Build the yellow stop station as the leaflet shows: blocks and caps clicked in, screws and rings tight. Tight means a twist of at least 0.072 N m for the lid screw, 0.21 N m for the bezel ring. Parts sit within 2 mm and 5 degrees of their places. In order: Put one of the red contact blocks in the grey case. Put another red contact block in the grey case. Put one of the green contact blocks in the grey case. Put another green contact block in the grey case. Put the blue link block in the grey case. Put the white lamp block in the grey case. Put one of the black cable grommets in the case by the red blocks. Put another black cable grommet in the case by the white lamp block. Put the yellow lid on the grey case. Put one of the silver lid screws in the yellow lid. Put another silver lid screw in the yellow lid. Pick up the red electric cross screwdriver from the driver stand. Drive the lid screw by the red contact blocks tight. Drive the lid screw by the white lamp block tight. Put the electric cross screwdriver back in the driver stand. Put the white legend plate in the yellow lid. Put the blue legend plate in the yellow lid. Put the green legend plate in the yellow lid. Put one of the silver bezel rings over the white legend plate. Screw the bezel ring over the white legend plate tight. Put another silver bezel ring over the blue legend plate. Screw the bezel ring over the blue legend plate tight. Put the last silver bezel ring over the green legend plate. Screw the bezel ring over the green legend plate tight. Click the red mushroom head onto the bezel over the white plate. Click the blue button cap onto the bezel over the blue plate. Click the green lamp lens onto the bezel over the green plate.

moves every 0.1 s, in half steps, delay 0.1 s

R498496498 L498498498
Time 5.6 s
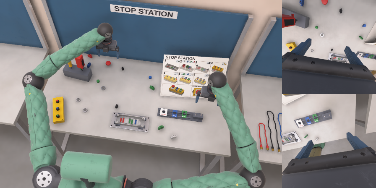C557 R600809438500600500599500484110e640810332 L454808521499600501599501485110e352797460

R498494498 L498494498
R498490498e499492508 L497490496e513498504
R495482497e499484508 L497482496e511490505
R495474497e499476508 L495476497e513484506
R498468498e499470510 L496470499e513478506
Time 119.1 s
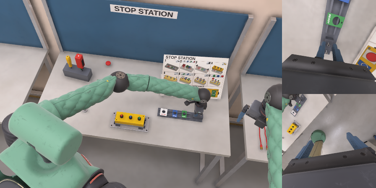C557 R612719356500600500581500441110e599720244 L597867452499600500513501599024e472782452

L496502499
L498498500
L498498500500500500476
hold
hold
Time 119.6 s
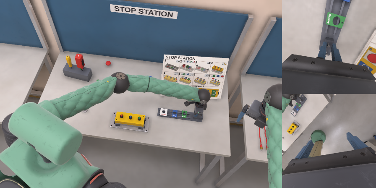C557 R612719356500600500581500441110e599720244 L597869453499600499513501599009e473782451

hold
L496492499
L496476499
L496458499
L498444498
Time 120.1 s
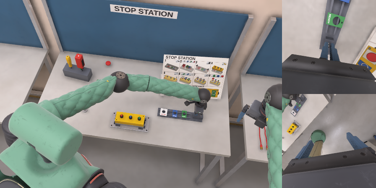C557 R613719356500600500581500441110e599720244 L597864452499600500513500599008e472780453

L494442499
L473442498
L447450496
L418466494
L400476490
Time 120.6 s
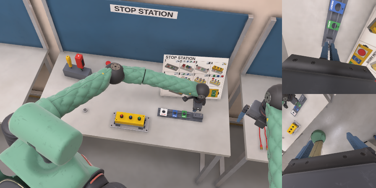C557 R612719356500600500581500441110e599720244 L587851451500600500513500599008e461773465

L389486488
L389490488
L391492487
L391490487
L389490486
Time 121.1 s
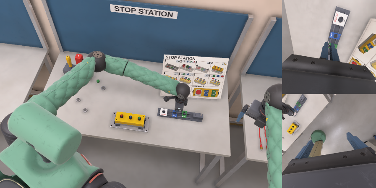C557 R612719356500600500581500441110e599720243 L558848448500600500513500599008e437771481

L387488486
L389488488e424492533
L391490489
L391490489
L391492489
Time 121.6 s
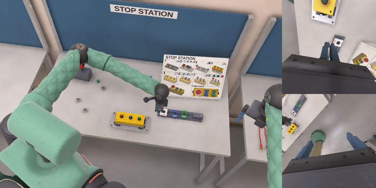C557 R612719356500600500581500441110e599720243 L529846444500600500513500599008e412768491

L389490490
L389490490
L389488490
L391488487
L393490487e419490510
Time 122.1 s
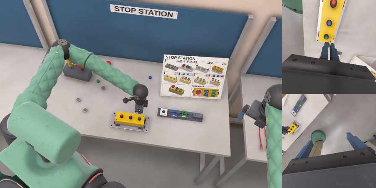C557 R612719356500600500581500441110e599720243 L500843441500600500513500599008e387767495

L391492487
L391498489
L398506490
L418516492
L445526494
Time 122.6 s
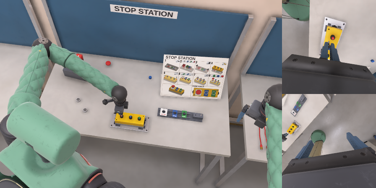C557 R612719356500600500581500441110e599720243 L473844438500600500513500599008e363766495

L469526496
L490520497
L498518498
L498516498e508504501
L498512498
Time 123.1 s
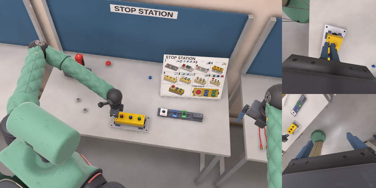C557 R613719356500600500581500441110e599720243 L470851437499600499513501599008e360769494

L498506498
L498504498
L498502498
hold
hold
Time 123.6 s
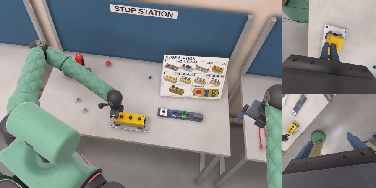C557 R612719356500600500581500441110e599720243 L470852437499600500513501599008e361770494

hold
hold
L498498498
L500500498
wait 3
L486498502
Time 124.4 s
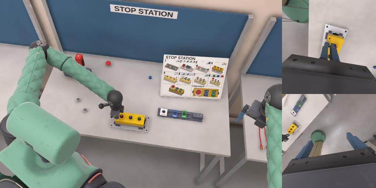C557 R612719356500600500581500441110e599720243 L470853437499600500513501599008e361770494

L478500503
L484504502
L494506501
L500504500
L502502502
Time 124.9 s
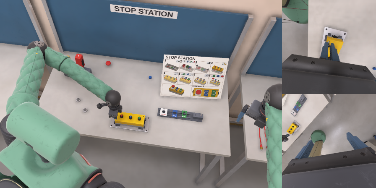C557 R612719356500600500581500441110e599720243 L468854438499600499513501599008e359770494

L498502502
L494500501
L493498497
L495498495
L499498496
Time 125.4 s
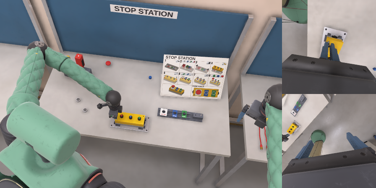C557 R612719356500600500581500441110e599720243 L467855438499600500513501599008e358771494

L502500498
L502504500
L498506500
L496504501
hold
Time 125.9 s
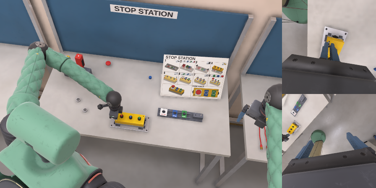C557 R613719356500600500581500441110e599720243 L468856437499600500513501599008e359772494

hold
hold
L498512500
L498524498
L498526498
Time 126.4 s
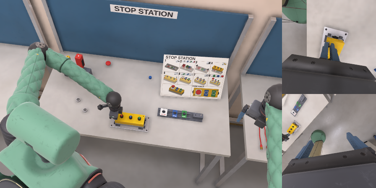C557 R612719356500600500581500441110e599720243 L468859437499600499513501599008e359773494

L496520499
L496512499
L496504499500500498515
L498500498500500498508
hold
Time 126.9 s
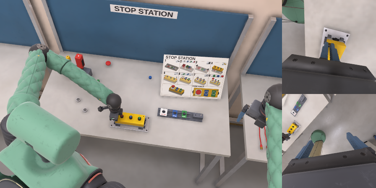C557 R612719356500600500581500441110e599720243 L468862437500600500513500599016e359775493

hold
L496494501
L498476500e509482505
L502454500
L522450501500508500500
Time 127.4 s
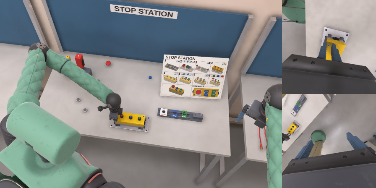C557 R612719356500600500581500441110e599720243 L468857437500600500513500599016e360772494

L547460503500516500508
L576474507500524500500
L592488509500528500500
L602494510500530500500
L600494508500530500500e603494497
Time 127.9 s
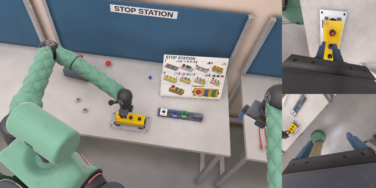C557 R613719356500600500581500441110e599720243 L489852440499600500534501594024e379769495

L600496508500530500500e604494493
L598500508500530498500e597500488
L600500506500530498500
L598500506502530498500
L600500508502530498500
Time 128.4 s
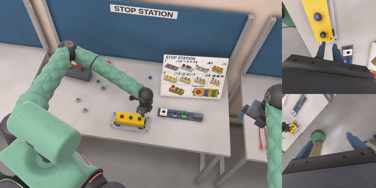C557 R612719356500600500581500441110e599720243 L518852442499600500560501580024e405768493

L603500511500530498500
L603500511500530498500
L600502510502530500500
L602502508502530500500
L604502505500530498500
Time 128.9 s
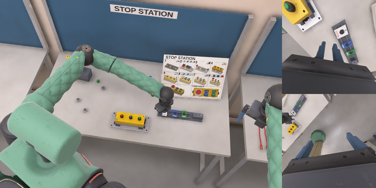C557 R613719356500600500581500441110e599720243 L547853445498600500580501560024e430769485

L600500508500530498500
L600500510502530498500
L598500510502530498500
L598502508502530498500
L596502508502530498500
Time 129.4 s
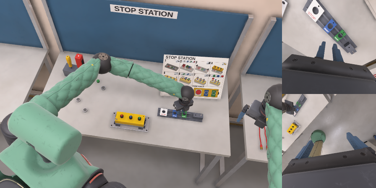C557 R613719356500600500581500441110e599720243 L575855448499600500594501535024e453770471

L600502510502530498500
L600504510502530498500
L596510508500530500500
L578522507500526500500
L553530504502520498500
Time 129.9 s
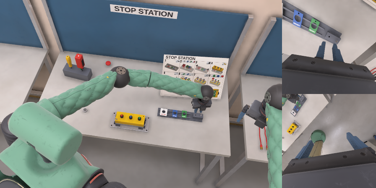C557 R613719356500600500581500441110e599720244 L602858451498600499600502508024e478774448

L523530505
L503526504
L493518505
L494508501
hold
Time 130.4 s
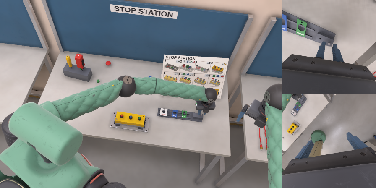C557 R612719356500600500581500441110e599720244 L606865452499600500600501504024e482778442

hold
hold
hold
L495502497
L497510494
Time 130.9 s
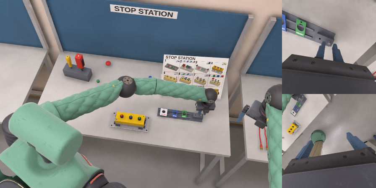C557 R613719356500600500581500441110e599720244 L606866451499600500600501504024e482778442

L497512494
L495510495
L494506499
hold
hold
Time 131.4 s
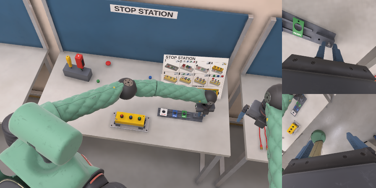C557 R612719356500600500581500441110e599720244 L606869451499600500600501504024e482780440

L496496499500500500476
hold
hold
L494496499
L494492499
